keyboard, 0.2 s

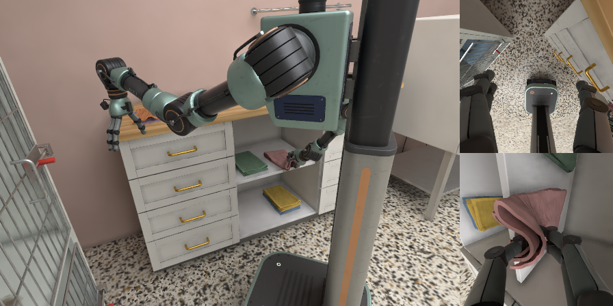R 302 723 1338, -26 56 79, -26 -83 50, 2, tips 0 -13 146, 12 6 147, -12 6 147. L -379 340 862, 0 100 0, 40 0 92, 126, tips 0 75 145, 12 -74 147, -12 -74 147. Camera 1249, -3 44 90, 100 7 0

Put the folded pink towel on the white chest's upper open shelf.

R> d1 f11 s3 x2
